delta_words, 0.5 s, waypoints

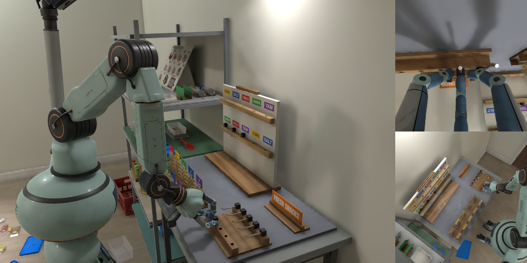R 33 570 841, 68 66 30, 1 -42 91, 21, tips 0 -24 147, 19 11 146, 8 -5 130. Base. Camera 636, -1 31 95, 100 4 0

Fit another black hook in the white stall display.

R right 0 close 11t500509500i494496500m500500500 B500500500
